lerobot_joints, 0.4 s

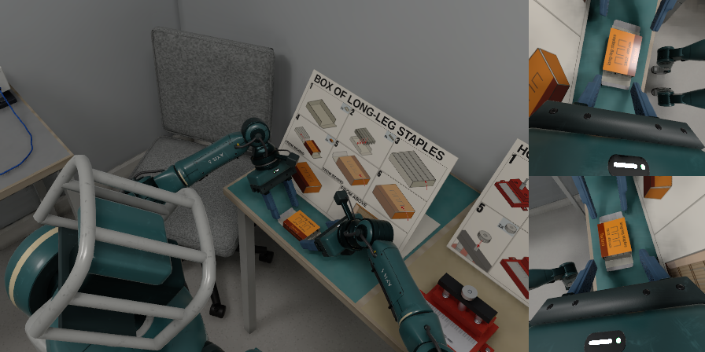R joints 81 41 -86 91 -72 50 -36, 533 -55 35, 15 68 -71, 98 -22 0, 75. L joints 64 16 -43 65 -101 98 -64, 558 59 29, -12 -52 -85, -98 21 1, 52. Torso joints 259. Base. Camera -170 -417 1076, 55 41 -73, 60 -80 0
{"right_j1.pos": 80.7, "right_j2.pos": 40.7, "right_j3.pos": -85.9, "right_j4.pos": 91.3, "right_j5.pos": -72.4, "right_j6.pos": 49.8, "right_j7.pos": -36.5, "right_grip.pos": 69, "left_j1.pos": 63.9, "left_j2.pos": 15.6, "left_j3.pos": -42.6, "left_j4.pos": 64.7, "left_j5.pos": -101.4, "left_j6.pos": 98.2, "left_j7.pos": -64.0, "left_grip.pos": 48, "t1.pos": 258.7, "forward.pos": 0.0, "left.pos": 0.0, "turn_left.pos": 0.0}

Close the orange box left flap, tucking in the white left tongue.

{"right_j1.pos": 72.2, "right_j2.pos": 39.9, "right_j3.pos": -80.9, "right_j4.pos": 89.5, "right_j5.pos": -66.9, "right_j6.pos": 41.9, "right_j7.pos": -46.4, "right_grip.pos": 69, "left_j1.pos": 69.0, "left_j2.pos": 14.4, "left_j3.pos": -50.8, "left_j4.pos": 66.2, "left_j5.pos": -109.2, "left_j6.pos": 102.3, "left_j7.pos": -59.5, "left_grip.pos": 41, "t1.pos": 258.7, "forward.pos": 0.2, "left.pos": -0.2, "turn_left.pos": 0.0}
